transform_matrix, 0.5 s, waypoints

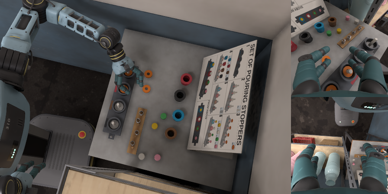R 234 -134 348, 0 0 -100, 0 100 0, 112, tips 19 -66 131, 19 66 131, -19 66 131, -19 -66 131. L 458 292 99, 48 -60 -64, -77 -64 1, 45, tips 19 31 131, 19 -31 131, -19 -31 131, -19 31 131. Base. Camera 573 -37 1295, -5 24 -97, 99 16 -1
right matrix: -1.000 0.001 0.000 0.234 0.001 1.000 -0.002 -0.134 0.000 -0.002 -1.000 0.348; gripper: 0.112; thumb: 0.019 -0.066 0.131; index: 0.019 0.066 0.131; middle: -0.019 0.066 0.131; ring: -0.019 -0.066 0.131
left matrix: 0.416 -0.771 0.482 0.458 -0.489 -0.636 -0.597 0.292 0.767 0.013 -0.642 0.099; gripper: 0.045; thumb: 0.019 0.031 0.131; index: 0.019 -0.031 0.131; middle: -0.019 -0.031 0.131; ring: -0.019 0.031 0.131
base: 0.000 0.000 0.000

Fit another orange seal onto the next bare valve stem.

right matrix: -1.000 0.001 -0.003 0.234 0.001 1.000 -0.002 -0.133 0.003 -0.002 -1.000 0.348
left matrix: 0.298 -0.884 0.359 0.514 -0.571 -0.467 -0.676 0.310 0.765 -0.003 -0.644 0.049
base: 0.000 0.000 0.001
